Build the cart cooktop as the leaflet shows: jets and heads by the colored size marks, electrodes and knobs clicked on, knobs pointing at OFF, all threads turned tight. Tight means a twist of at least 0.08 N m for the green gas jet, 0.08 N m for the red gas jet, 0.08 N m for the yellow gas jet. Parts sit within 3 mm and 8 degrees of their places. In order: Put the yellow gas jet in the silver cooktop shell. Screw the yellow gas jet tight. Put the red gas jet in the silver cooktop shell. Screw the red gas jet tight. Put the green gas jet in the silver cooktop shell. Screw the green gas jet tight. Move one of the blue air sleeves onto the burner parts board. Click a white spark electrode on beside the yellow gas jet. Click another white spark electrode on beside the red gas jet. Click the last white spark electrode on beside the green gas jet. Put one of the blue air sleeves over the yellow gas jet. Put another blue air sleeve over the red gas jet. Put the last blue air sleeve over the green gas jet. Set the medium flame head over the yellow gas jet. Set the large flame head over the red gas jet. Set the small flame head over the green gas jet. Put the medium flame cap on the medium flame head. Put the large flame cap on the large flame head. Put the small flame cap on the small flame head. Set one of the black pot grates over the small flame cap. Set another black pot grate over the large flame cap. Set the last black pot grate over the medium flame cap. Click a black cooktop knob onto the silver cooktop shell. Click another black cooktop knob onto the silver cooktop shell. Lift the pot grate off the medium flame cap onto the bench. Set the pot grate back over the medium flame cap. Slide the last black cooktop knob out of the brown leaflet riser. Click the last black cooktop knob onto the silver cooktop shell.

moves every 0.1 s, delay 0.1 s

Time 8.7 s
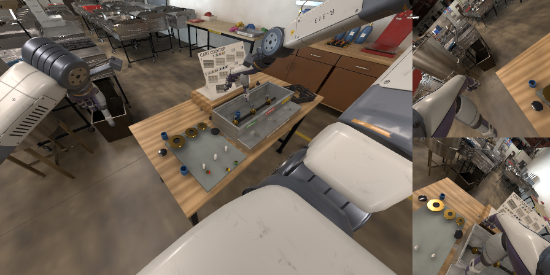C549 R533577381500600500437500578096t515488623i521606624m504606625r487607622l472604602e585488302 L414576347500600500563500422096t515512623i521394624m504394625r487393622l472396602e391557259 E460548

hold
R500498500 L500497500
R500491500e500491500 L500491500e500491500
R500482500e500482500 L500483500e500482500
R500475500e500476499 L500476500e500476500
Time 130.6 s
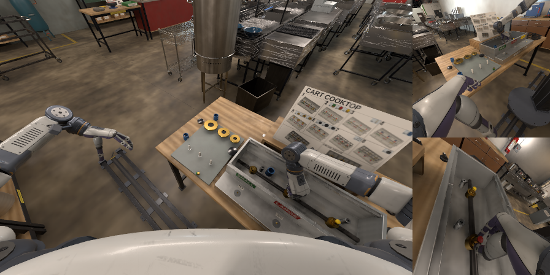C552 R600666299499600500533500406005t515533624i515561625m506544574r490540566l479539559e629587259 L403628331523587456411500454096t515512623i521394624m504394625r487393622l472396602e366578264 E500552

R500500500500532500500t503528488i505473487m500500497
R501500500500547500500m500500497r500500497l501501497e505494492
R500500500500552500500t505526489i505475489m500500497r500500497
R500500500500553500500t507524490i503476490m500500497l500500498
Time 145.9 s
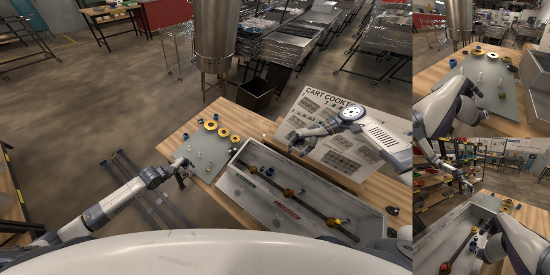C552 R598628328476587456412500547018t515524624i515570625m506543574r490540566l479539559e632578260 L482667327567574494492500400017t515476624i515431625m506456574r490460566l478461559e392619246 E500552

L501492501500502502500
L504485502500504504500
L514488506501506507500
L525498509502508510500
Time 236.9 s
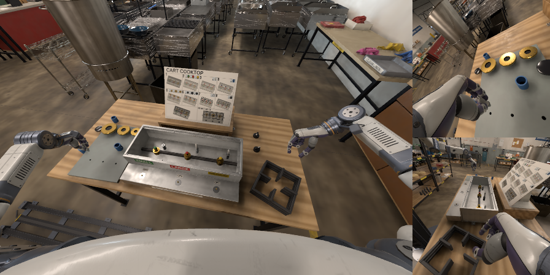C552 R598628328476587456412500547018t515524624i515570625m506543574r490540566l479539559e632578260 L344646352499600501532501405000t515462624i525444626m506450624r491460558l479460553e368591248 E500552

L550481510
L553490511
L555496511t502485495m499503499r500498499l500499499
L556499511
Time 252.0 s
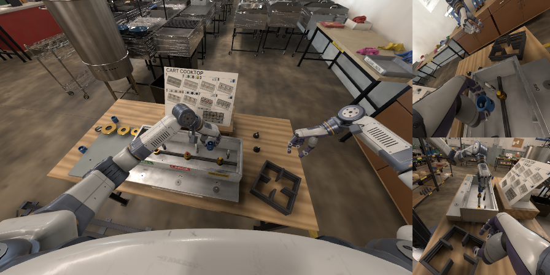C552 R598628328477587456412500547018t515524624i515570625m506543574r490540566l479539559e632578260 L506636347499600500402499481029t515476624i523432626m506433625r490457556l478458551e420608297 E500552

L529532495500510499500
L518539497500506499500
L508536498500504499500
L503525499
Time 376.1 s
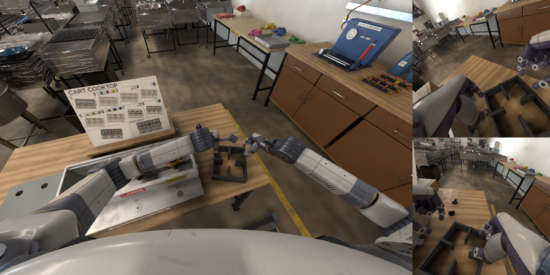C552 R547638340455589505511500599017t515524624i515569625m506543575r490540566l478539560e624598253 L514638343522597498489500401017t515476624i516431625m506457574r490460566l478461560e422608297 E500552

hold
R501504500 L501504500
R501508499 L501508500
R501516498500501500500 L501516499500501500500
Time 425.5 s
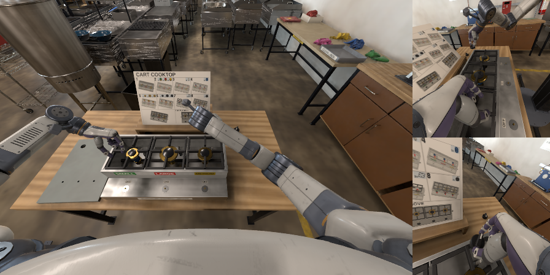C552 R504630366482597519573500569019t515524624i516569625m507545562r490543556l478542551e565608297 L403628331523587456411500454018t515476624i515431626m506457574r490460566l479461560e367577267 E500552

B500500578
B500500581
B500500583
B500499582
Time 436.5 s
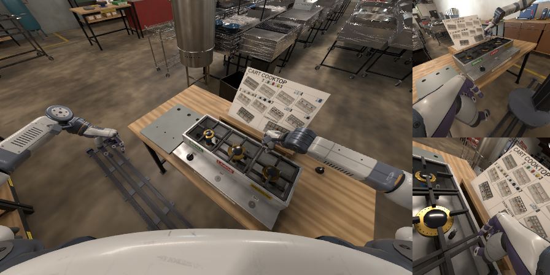C552 R576641345493600499499500600015t515526624i515568626m507544574r490541566l478539560e632581259 L403628331523587456411500454018t515476624i515431626m506457574r490460566l479461560e366577264 E500552

R514499500500494499500
R505500500
hold
R500501500500500500500
hold
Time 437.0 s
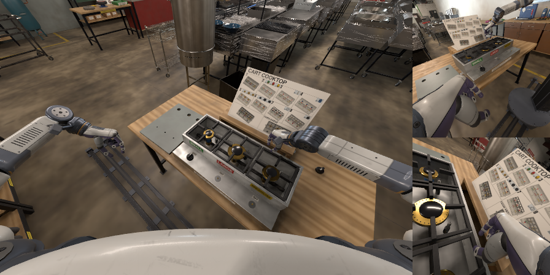C552 R581641345494600499492500600015t515526624i515568626m507544574r490541566l478539560e635576255 L403628331523587456411500454018t515476624i515431626m506457574r490460566l479461560e366577264 E500552

R500500500
B499499500
B495494500
B487484501
B478473502
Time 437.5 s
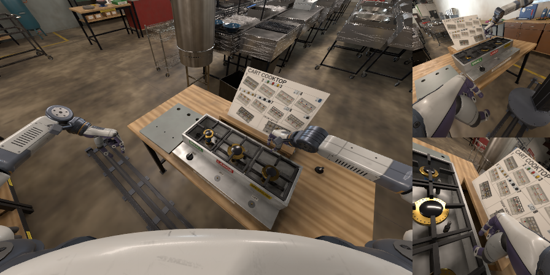C552 R581641345494600499492501600015t515526624i515568626m507544574r490541566l478539560e635576255 L404628331523587456411500454018t515476624i515431626m506457574r490460566l479461560e366577264 E500552

B470463503
B464456503
B461453503
B461453503
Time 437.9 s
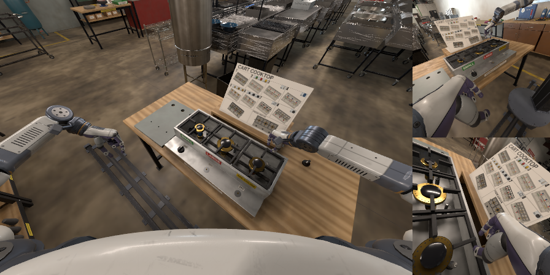C552 R581641345494600499492500600015t515526624i515568626m507544574r490541566l478539560e632576257 L403628331523587456411500454018t515476624i515431626m506457574r490460566l479461560e363577267 E500552

B463456503
B468462503
B476470502
B484480502
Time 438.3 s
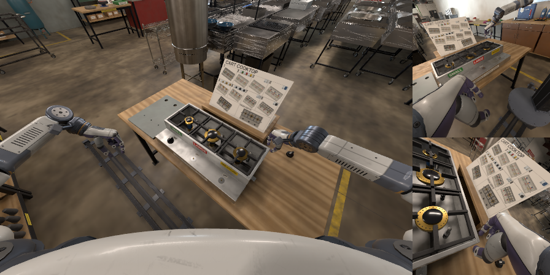C552 R581641345494600499492500600015t515526624i515568626m507544574r490541566l478539560e632576257 L403628331523587456411500454018t515476624i515431626m506457574r490460566l479461560e364577267 E500552

B493492501
hold
hold
hold
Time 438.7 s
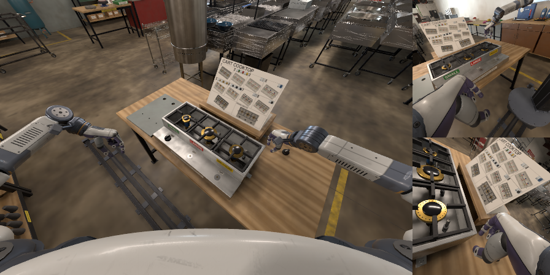C552 R581641345494600499492500600015t515526624i515568626m507544574r490541566l478539560e635576255 L403628331523587456411500454018t515476624i515431626m506457574r490460566l479461560e366577264 E500552

hold
hold
hold
hold
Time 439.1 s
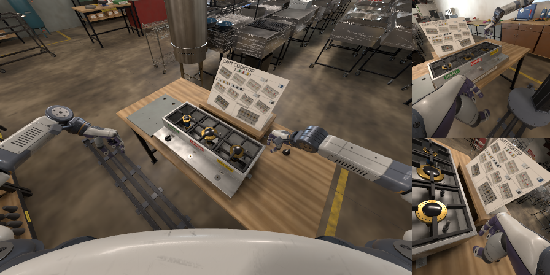C552 R581641345494600499492500600015t515526624i515568626m507544574r490541566l478539560e634576256 L403628331523587456411500454018t515476624i515431626m506457574r490460566l479461560e366577265 E500552

hold
hold
hold
R504502501
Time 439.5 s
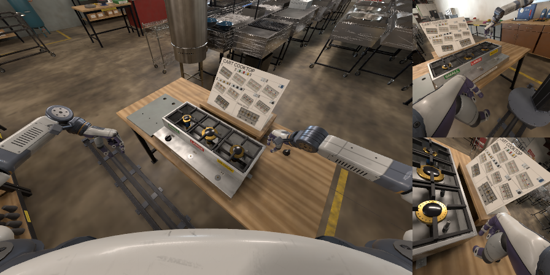C552 R581641345494600499492500600015t515526624i515568626m507544574r490541566l478539560e635576255 L403628331523587456411500454018t515476624i515431626m506457574r490460566l479461560e366577264 E500552

R507504503500499500500
R515508506500497499500
R522512509500496499500
R533518512500495499500
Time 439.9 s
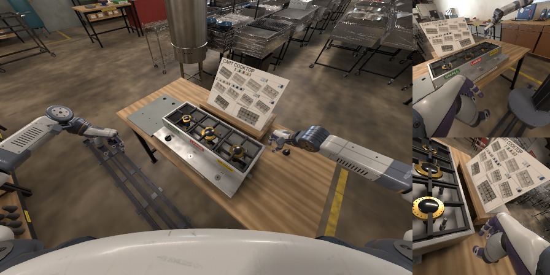C552 R584643346494600499490500599015t515526624i515568626m507544574r490541566l478539560e635576255 L403628331523587456411500454018t515476624i515431626m506457574r490460566l479461560e366577264 E500552

R539521514501493499500
R544523516501493498500
R544524517501493498500
R545525517501492498500
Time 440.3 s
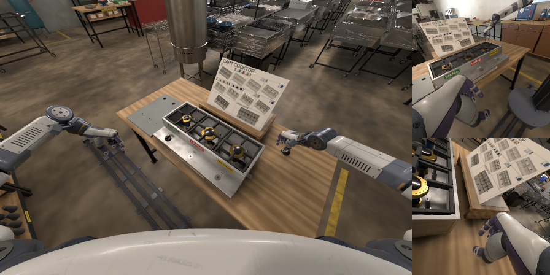C552 R601652352497600499480501598015t515526624i515568626m507544574r490541566l478539560e634576256 L403628331523587456411500454018t515476624i515431626m506457574r490460566l479461560e366577264 E500552

R545524517501492498500
R542522515501493498500
R536520513501494498500
R527515510501495498500
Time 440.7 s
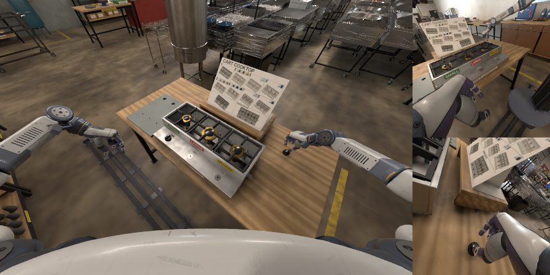C552 R619662358498600499470500595015t515526624i515568626m507544574r490541566l478539560e631581260 L403628331523587456411500454018t515476624i515431626m506457574r490460566l479461560e366577264 E500552

R518510507501496499500
R509505504
hold
hold
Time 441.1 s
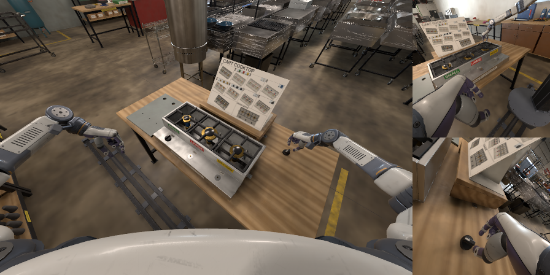C552 R626666361499600500466500594015t515526624i515568626m507544574r490541566l478539560e628586264 L403628331523587456411500454018t515476624i515431626m506457574r490460566l479461560e366577264 E500552

hold
R496508498500498499500
R491517496500496499500t500505500i500495500
R492522496
R497520498t500505500i500494500
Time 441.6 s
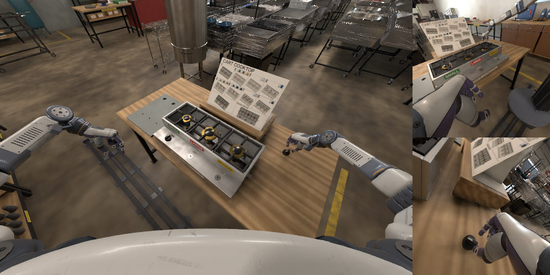C552 R624669360500600500463500593014t515527624i515567626m507544574r490541566l478539560e627587265 L403628331523587456411500454018t515476624i515431626m506457574r490460566l479461560e366577264 E500552

R500512500t500504500i500494500
Rt500504500i500494500
R500502499t500505500i500494500
Rt500503500i501493500
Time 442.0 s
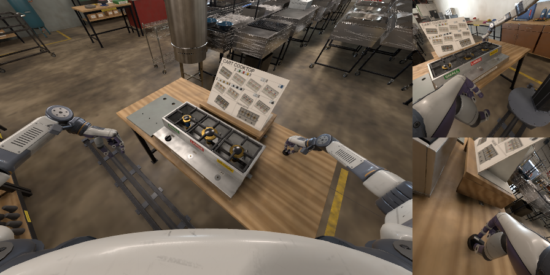C552 R623674360500600501463499593006t515531625i515561626m507544574r490541566l478539560e625591266 L403628331523587456411500454018t515476624i515431626m506457574r490460566l479461560e366577264 E500552

Rt500500499i501492499
Rt500504499i501495499
Rt501509498i502492497m500500499r500500499l501500499
Rt501513497i501492497m500500497r500500497l501500497
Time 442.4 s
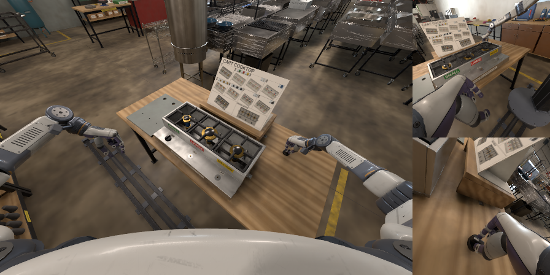C552 R623674360500600501463499593003t515532625i516556627m507544574r490541566l478539560e625591266 L403628331523587456411500454018t515476624i515431626m506457574r490460566l479461560e366577264 E500552

hold
Rt501511497i501491497m500500497r500500497
R500501500m500500497r500500497l501501497
R498492501499504499500m500500497
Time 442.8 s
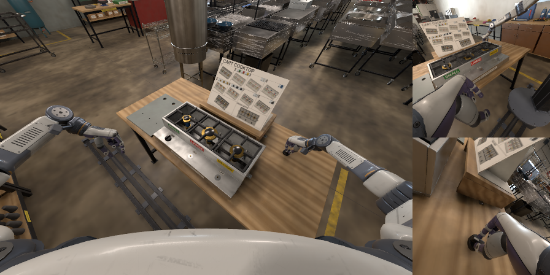C552 R623674360500600501463499593002t515534625i516556626m507544571r490540563l479539557e625591266 L403628331523587456411500454018t515476624i515431626m506457574r490460566l479461560e366577265 E500552

R494481502499508500500m500500497r500500497
R485469505500512500500m500500497r500500497l500500498
R476462506500515500500
R469458508500517500500m500500497r500501497l500500498
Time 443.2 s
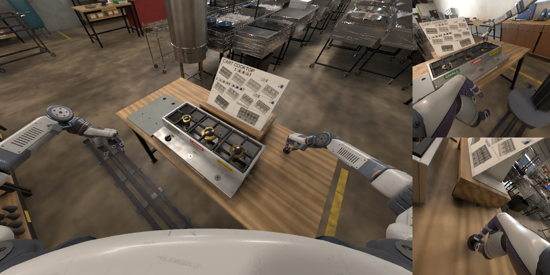C552 R621667361501600500472501596002t515534625i516556626m507544567r490540560l479540554e628585264 L403628331523587456411500454018t515476624i515431626m506457574r490460566l479461560e366577264 E500552

R467456510500519500500
R466455511500520500500m500500497l500501498e502488506
R467454511500520500500e498493511
R470457510500519500500t502510497m500501498r499501499
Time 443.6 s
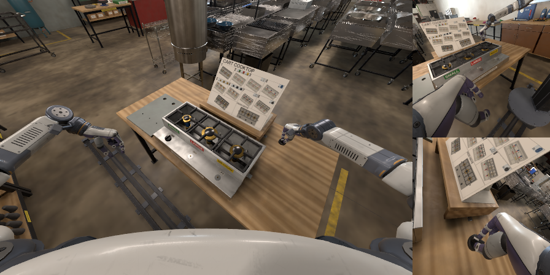C552 R609651364501600500494500600002t515534625i516556626m507544565r491541557l479540552e631578264 L403628331523587456411500454018t515476624i515431626m506457574r490460566l479461560e366577264 E500552

R471461509500517500500
R478470508500513500500r499501499l500501500
R484479506500509500500
R492490503
